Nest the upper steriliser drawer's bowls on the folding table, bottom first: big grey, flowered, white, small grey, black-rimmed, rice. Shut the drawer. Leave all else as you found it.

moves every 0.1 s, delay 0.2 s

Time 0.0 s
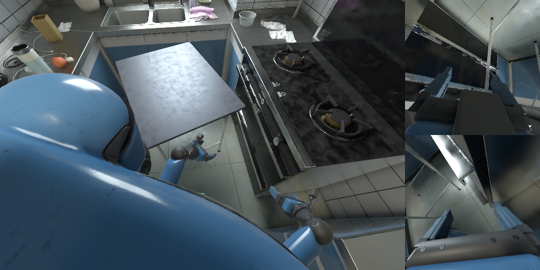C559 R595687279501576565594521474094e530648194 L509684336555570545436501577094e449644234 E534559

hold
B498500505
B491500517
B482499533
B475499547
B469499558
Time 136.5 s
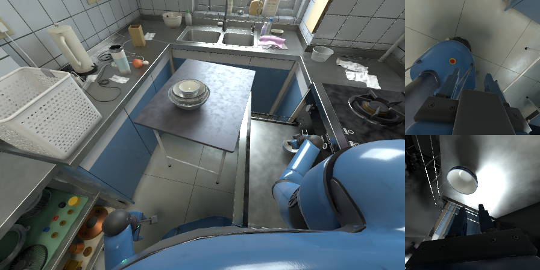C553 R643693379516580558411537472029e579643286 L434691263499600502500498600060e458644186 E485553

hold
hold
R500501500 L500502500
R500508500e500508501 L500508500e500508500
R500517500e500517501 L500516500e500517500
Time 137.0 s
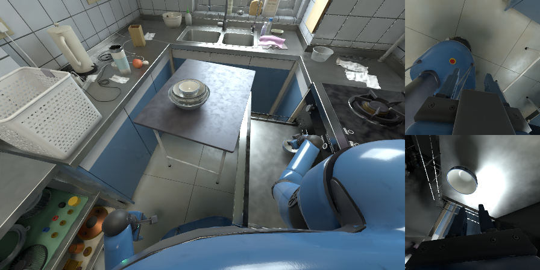C553 R643693379516580558411537472029e579643286 L434691263499600502500498600060e458644186 E485553

R500523500e500521500 L500523500e500521500
R500524500e500520500 L500525500e500520499
R500522500e500520500 L500523499e500519499
R500519500e500520500 L500519499e500520500
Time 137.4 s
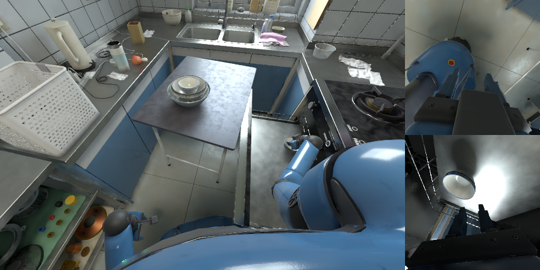C553 R643695379515580558411537472029e579643286 L434692263499600502500498600060e458644186 E485553

R500517500e500520500 L500517500e500521500
R500512500e500519500 L500512500e500520501
R500505500 L500505500
hold
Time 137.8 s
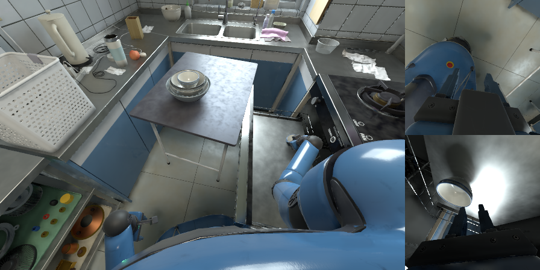C553 R643693379516580558411537472029e579643286 L434691263499600502500498600060e458643186 E485553

hold
hold
hold
R504511505
R507521509
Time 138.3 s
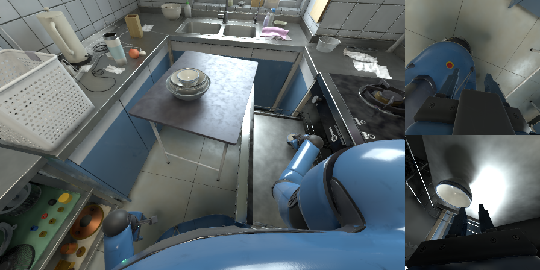C553 R643693379516580558411537472029e579643286 L434691263499600502500498600060e458644186 E485553

R508525511
R508525511
R508523511
R507519509500500499472
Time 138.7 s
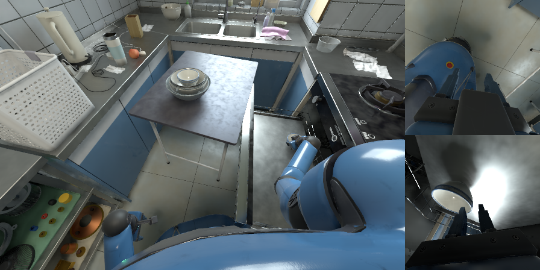C553 R645702383515580558411537472029e584639292 L434691263499600502500498600060e458644186 E485553

R504510505
R501503501
hold
hold
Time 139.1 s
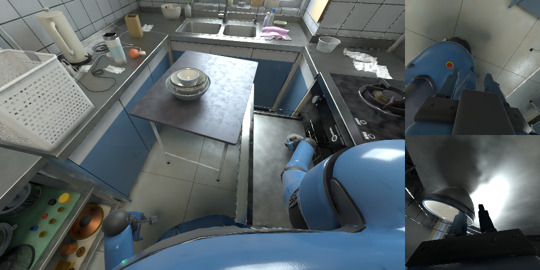C553 R648709386516580558412538472022e588634297 L434691263499600502500498600060e458644186 E485553

hold
hold
hold
hold
hold
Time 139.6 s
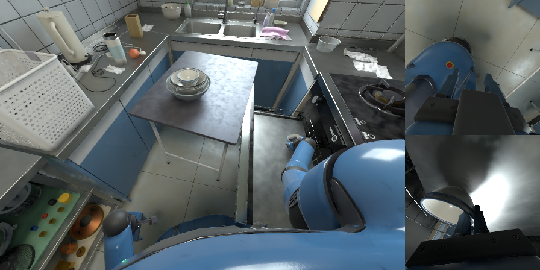C553 R648709386516580557412538472012e588634297 L434691263499600502500498600060e458644186 E485553

R499484500
R497469501
R496458502
R495454501
R494453501
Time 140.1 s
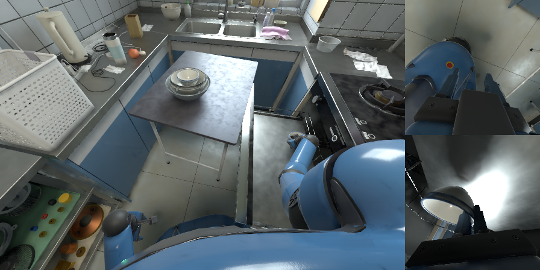C553 R646698386516581557411537472012e585637294 L434691263499600502500498600060e458644186 E485553

R492454503
R482458505500499500500
R471462507500498500500
R460467508501497499500
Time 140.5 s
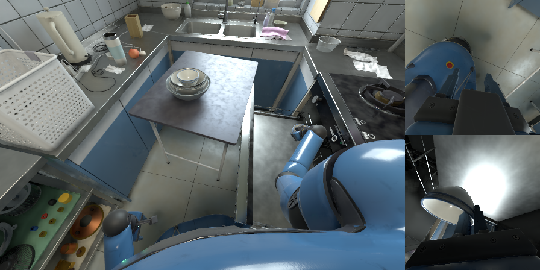C553 R642679387515581557411537472012e581639293 L434691263499600502500498600060e457644186 E485553

R453472509501496499500
R452471509500496500500
R454467509500496500500
R456463509501495500500
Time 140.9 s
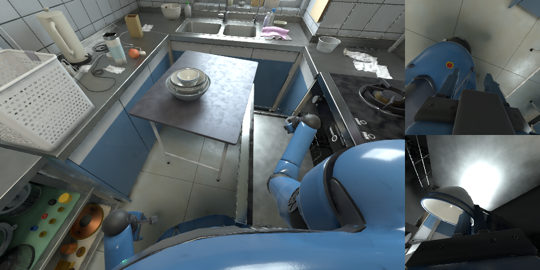C553 R623667390513581557413537467012e574642292 L434691263499600502500498600060e458644186 E485553

R456463508501495500500
R456463508501496500500
R456462508501496499500
R459461510500495499500
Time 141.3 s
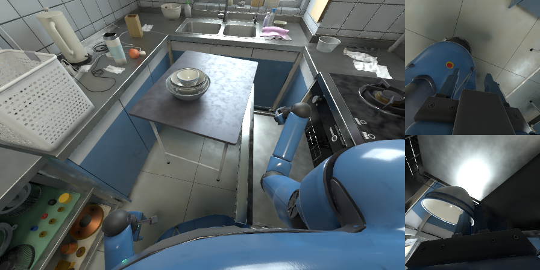C553 R604652394509581558415537462012e569642296 L434691263499600502500498600060e458644186 E485553

R462459512500495500500
R468456516501496500500
R474453520501496500500
R480452524501496500500
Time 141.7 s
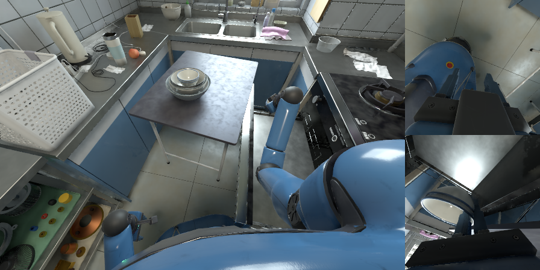C553 R588635399506581559418537457012e566637305 L434691263499600502500498600060e458644186 E485553

R486451526501496499500
R488451527501496499500
R488451527501497500500
R482454525501497500500
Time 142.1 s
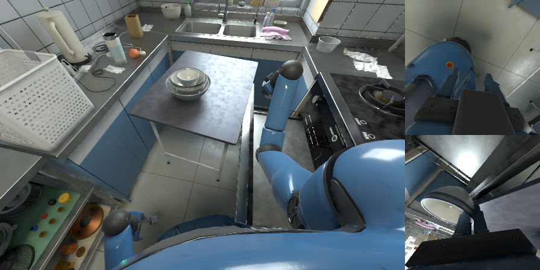C553 R581614410502581559420537452012e566623321 L434691263499600502500498600060e458644186 E485553

R474458523501496499500
R463466518501496499500
R455474513501496499500
R449481509501496499500
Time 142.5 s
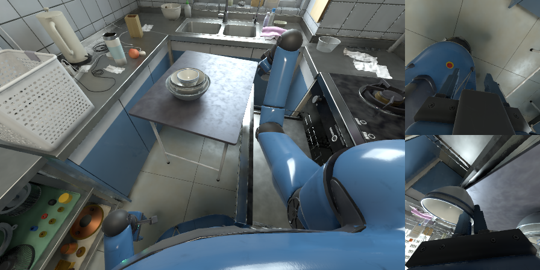C553 R570597421499581559423537448012e562608333 L434691263499600502500498600060e458644186 E485553

R446485507501496500500
R446487506500496500500
R446488505500496500500
R446487505501496500500
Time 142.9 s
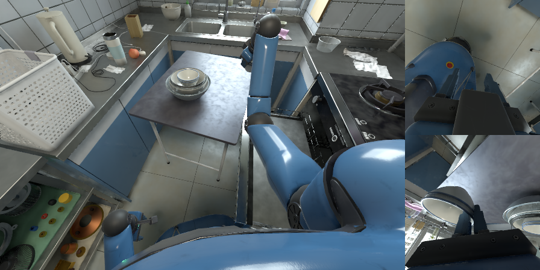C553 R547590425495581559426537443012e549602337 L434691263499600502500498600060e458644186 E485553

R446488505501496500500
R446489503501496500500
R445491499501496499500
R445494494501496499500
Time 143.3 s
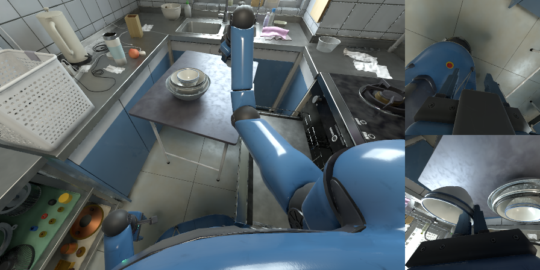C553 R523586427492581558430537439012e536596338 L434691263499600502500498600060e458644186 E485553

R446497491501496500500
R447499488501496500500
R447501486500496500500
R448502485500497500500
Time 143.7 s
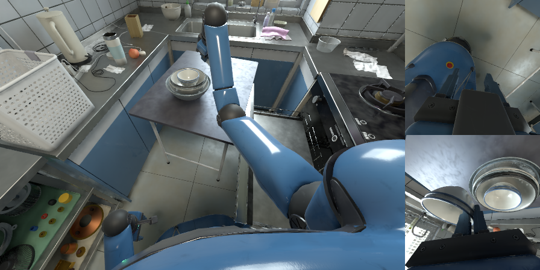C553 R498585424488580558434537435012e523594336 L434691263499600502500498600060e458644186 E485553

R451501485501497500500
R460500488501497500500
R472500492
R485500495500499500500
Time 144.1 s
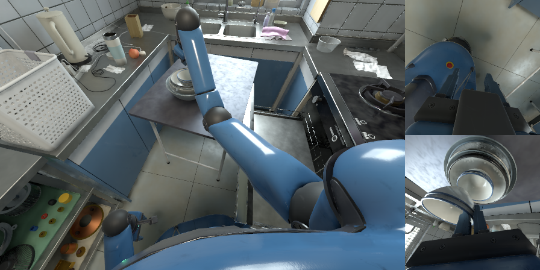C553 R478586418486581558436537432012e512593332 L434691263499600502500498600060e458644186 E485553

hold
hold
hold
hold
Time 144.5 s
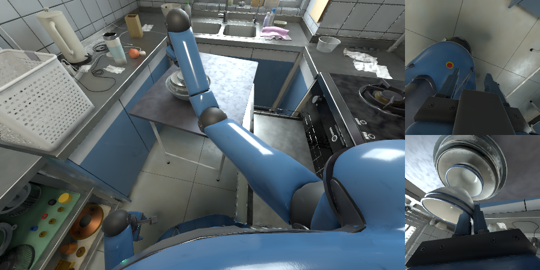C553 R473586417485581557437537432012e510593331 L434691263499600502500498600060e458644186 E485553

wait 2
R499512498499500501500
R499524496498500503500
R499527497498500503500
R500523498499500502500
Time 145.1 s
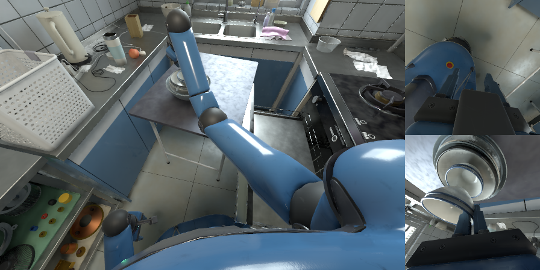C553 R473590416484581556436535431012e511596330 L434691263499600502500498600060e458644186 E485553

R500519498
R500515499
R500508500
hold
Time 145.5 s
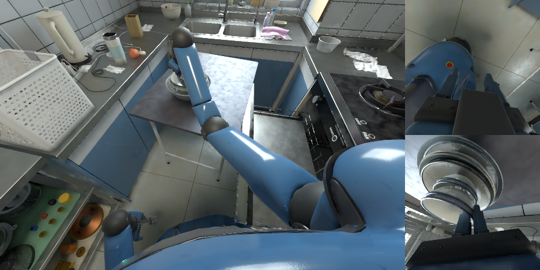C553 R473600416481582554435531430012e512602328 L434691263499600502500498600060e458644186 E485553

hold
hold
R500498499500500500510
R500498499500500500508
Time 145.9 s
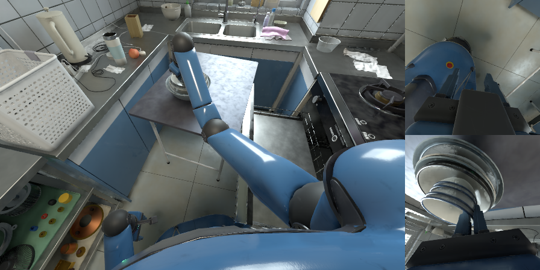C553 R473602416481582554435531430012e512603327 L434691263499600502500498600060e458644186 E485553

hold
hold
hold
hold
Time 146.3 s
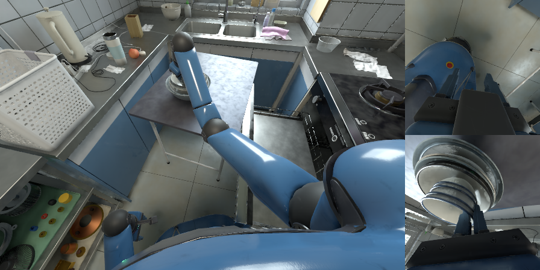C553 R473602416481582554435531430020e512603328 L434691263499600502500498600060e458644186 E485553

hold
hold
hold
hold
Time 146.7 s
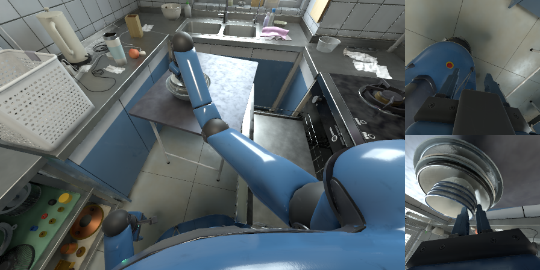C553 R473602416481582554436531430020e512603328 L434691263499600502500498600060e458644186 E485553

R500489496500500500480
R499477491
R499469487
R499467485
R500471487
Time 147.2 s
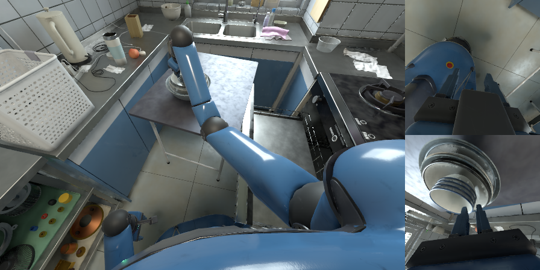C553 R473594412481582554435532430011e511600328 L434691263499600502500498600060e458644186 E485553

R501480491
R501490495
R500497498
hold
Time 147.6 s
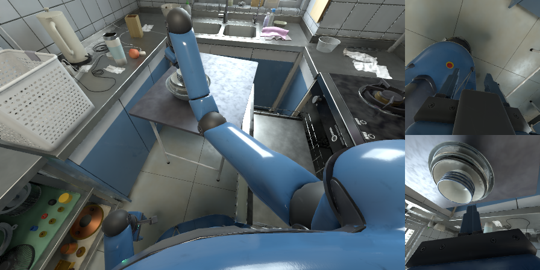C553 R473584408481582554435531430000e509596329 L434691263499600502500498600060e458644186 E485553

hold
B500500499
B497501492
B491503479
B485505464
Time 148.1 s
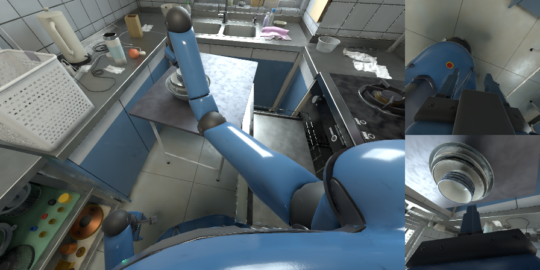C553 R473585408481582554436531430000e509596329 L434691263500600502500498600060e458644186 E485553

R501497498 B480507451
B476508441
B474509434
B473510431
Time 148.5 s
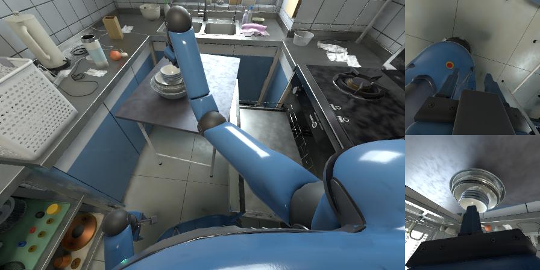C553 R473584408481582554435531430000e509596329 L434691263499600502500498600060e458644186 E485553

B473510430
B475509434
B477508442
B481507453
